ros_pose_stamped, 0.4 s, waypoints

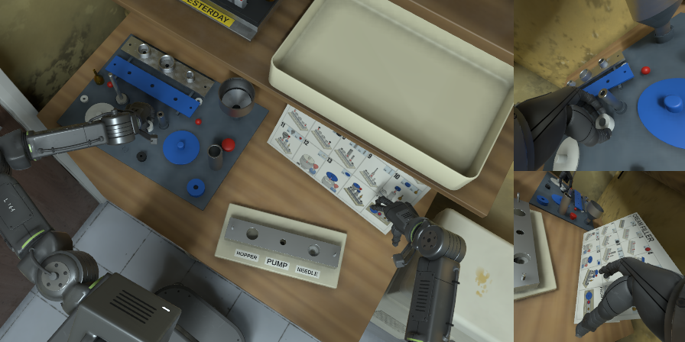R 602 -258 172, 0 0 -100, 50 87 0, 81, tips 13 -11 103, 20 89 104, 5 90 105, -8 33 56, -18 32 51. L 474 406 59, 0 0 -100, -89 -45 0, 23, tips 12 -22 104, 20 -57 105, 5 -58 105, -8 -33 51, -17 -33 46. Base. Camera 182 -125 1251, 29 17 -94, 60 -79 5
right_pose: {position: {x: 0.6022, y: -0.2580, z: 0.1715}, orientation: {x: -0.257, y: -0.966, z: -0.001, w: 0.001}}
right_gripper: {position: 0.0806}
right_thumb: {thumb_x: 0.0126, thumb_y: -0.0106, thumb_z: 0.1032}
right_index: {index_x: 0.0199, index_y: 0.0889, index_z: 0.1043}
right_middle: {middle_x: 0.0053, middle_y: 0.0896, middle_z: 0.1053}
right_ring: {ring_x: -0.0085, ring_y: 0.0335, ring_z: 0.0556}
right_little: {little_x: -0.0176, little_y: 0.0325, little_z: 0.0506}
left_pose: {position: {x: 0.4736, y: 0.4059, z: 0.0592}, orientation: {x: 0.851, y: -0.524, z: 0.001, w: 0.001}}
left_gripper: {position: 0.0229}
left_thumb: {thumb_x: 0.0125, thumb_y: -0.0221, thumb_z: 0.1041}
left_index: {index_x: 0.0203, index_y: -0.0573, index_z: 0.1054}
left_middle: {middle_x: 0.0045, middle_y: -0.0579, middle_z: 0.1047}
left_ring: {ring_x: -0.0080, ring_y: -0.0333, ring_z: 0.0511}
left_little: {little_x: -0.0173, little_y: -0.0327, little_z: 0.0462}
base: {forward: 0.0000, left: 0.0000, turn_left: 0.000}

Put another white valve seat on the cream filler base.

right_pose: {position: {x: 0.6020, y: -0.2591, z: 0.1714}, orientation: {x: -0.262, y: -0.965, z: -0.004, w: 0.000}}
right_thumb: {thumb_x: 0.0125, thumb_y: -0.0103, thumb_z: 0.1033}
right_middle: {middle_x: 0.0048, middle_y: 0.0896, middle_z: 0.1053}
right_ring: {ring_x: -0.0085, ring_y: 0.0334, ring_z: 0.0555}
right_little: {little_x: -0.0173, little_y: 0.0325, little_z: 0.0506}
left_pose: {position: {x: 0.4880, y: 0.3369, z: 0.1358}, orientation: {x: 0.789, y: -0.615, z: 0.001, w: 0.001}}
left_gripper: {position: 0.0081}
left_thumb: {thumb_x: 0.0145, thumb_y: -0.0388, thumb_z: 0.0995}
left_index: {index_x: 0.0190, index_y: -0.0485, index_z: 0.1032}
left_middle: {middle_x: 0.0045, middle_y: -0.0501, middle_z: 0.1020}
left_ring: {ring_x: -0.0080, ring_y: -0.0338, ring_z: 0.0490}
left_little: {little_x: -0.0175, little_y: -0.0338, little_z: 0.0435}
base: {forward: -0.0002, left: 0.0001, turn_left: 0.000}
